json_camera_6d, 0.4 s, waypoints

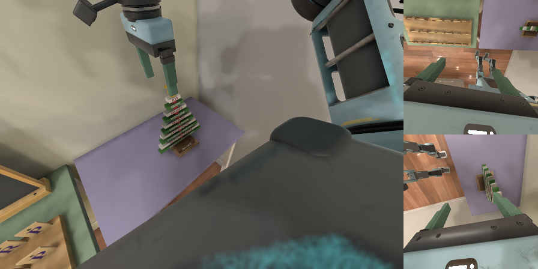R -103 -133 331, 0 63 77, -67 -58 47, 100. L -448 18 -9, 0 63 77, 84 -42 35, 110. Base. Head -33 50. Camera 614, 0 -64 -77
{"right": {"position": [-0.103, -0.133, 0.331], "rotation": [-0.745, 0.515, -0.423, -0.667, -0.578, 0.471], "gripper": 0.100}, "left": {"position": [-0.448, 0.018, -0.009], "rotation": [-0.549, -0.648, 0.528, 0.836, -0.425, 0.348], "gripper": 0.110}, "base": [0.000, 0.000, 0.000], "head": [-0.580, 0.881]}

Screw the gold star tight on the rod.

{"right": {"position": [-0.103, -0.127, 0.326], "rotation": [-0.745, 0.513, -0.426, -0.667, -0.575, 0.474], "gripper": 0.100}, "left": {"position": [-0.448, 0.018, -0.009], "rotation": [-0.549, -0.647, 0.529, 0.836, -0.425, 0.348], "gripper": 0.110}, "base": [0.000, 0.000, 0.000], "head": [-0.580, 0.881]}
